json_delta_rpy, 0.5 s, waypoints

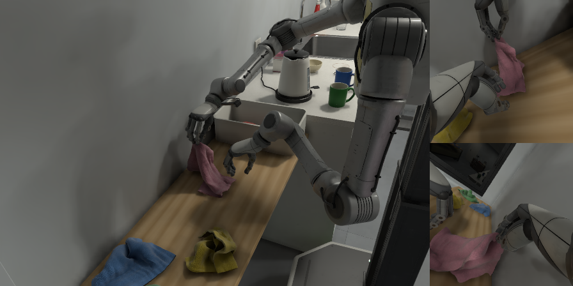R 633 84 162, 11 41 -90, 23 87 43, 0, tips 19 49 130, 25 65 135, 6 65 136, -11 59 132. L 459 119 92, 7 2 -100, -97 -25 -7, 30, tips 15 -28 134, 25 -74 135, 7 -74 135, -11 -75 132. Camera 139 1014 818, 35 -77 -54, -92 -38 -6

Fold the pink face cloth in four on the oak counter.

{"right": {"position": {"x": -0.4, "y": 0.0, "z": 0.6}, "thumb": {"thumb_x": 2.0, "thumb_y": 20.0, "thumb_z": -10.0}, "index": {"index_x": -3.0, "index_y": -19.3, "index_z": -7.8}, "middle": {"middle_x": 0.1, "middle_y": -10.6, "middle_z": -4.8}, "ring": {"ring_x": 0.0, "ring_y": 0.3, "ring_z": -0.5}}, "left": {"position": {"x": 37.9, "y": -16.7, "z": -27.6}, "rotation": {"roll": -0.1, "pitch": 0.3, "yaw": 7.2}, "grip": 0.30, "thumb": {"thumb_x": 0.0, "thumb_y": 0.3, "thumb_z": 0.1}, "index": {"index_x": 0.0, "index_y": 0.5, "index_z": 0.0}, "middle": {"middle_x": 0.0, "middle_y": 0.1, "middle_z": 0.0}, "ring": {"ring_x": 0.0, "ring_y": 0.1, "ring_z": 0.0}}}
